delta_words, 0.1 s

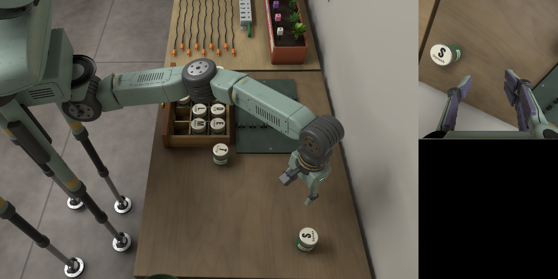R 217 815 408, 0 100 0, -51 0 86, 66. Base. Camera 930, -3 82 58, 100 3 0

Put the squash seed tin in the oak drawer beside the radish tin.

R right 0 tipaway 0 B498467500
